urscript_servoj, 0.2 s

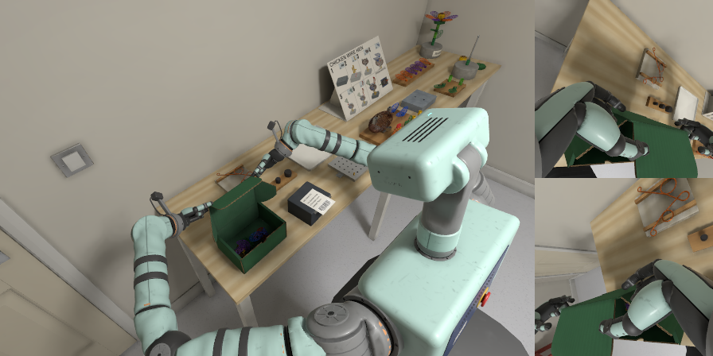R joints 67 33 -31 82 110 -79 130, 589 17 1027, -17 98 -9, 53 2 -85, 36, tips 13 6 104, 13 72 105, 6 36 62. L joints 65 68 -45 82 146 -73 102, 585 199 1026, -12 -99 -10, -53 -2 85, 36, tips 13 -6 105, 12 -73 105, 6 -37 62. Torso joints 211. Base. Camera 15 403 1698, 56 -43 -71, -67 -74 -8
servoj([1.1710, 0.5793, -0.5496, 1.4378, 1.9119, -1.3807, 2.2620]) # right
rq_move(142) # right
set_thumb([0.013, 0.006, 0.104]) # right
set_index([0.013, 0.072, 0.105]) # right
set_middle([0.006, 0.036, 0.062]) # right
servoj([1.1292, 1.1887, -0.7882, 1.4335, 2.5429, -1.2675, 1.7793]) # left
rq_move(141) # left
set_thumb([0.013, -0.006, 0.105]) # left
set_index([0.012, -0.073, 0.105]) # left
set_middle([0.006, -0.037, 0.062]) # left
set_torso([0.211])
set_base([0.000, 0.000, 0.0000])

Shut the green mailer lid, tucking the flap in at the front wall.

servoj([1.1340, 0.5692, -0.5533, 1.5144, 1.7887, -1.3054, 2.2408]) # right
set_thumb([0.013, 0.006, 0.105]) # right
set_index([0.012, 0.072, 0.105]) # right
set_middle([0.006, 0.036, 0.061]) # right
servoj([1.0678, 1.1977, -0.7513, 1.5225, 2.4561, -1.1425, 1.7101]) # left
rq_move(142) # left
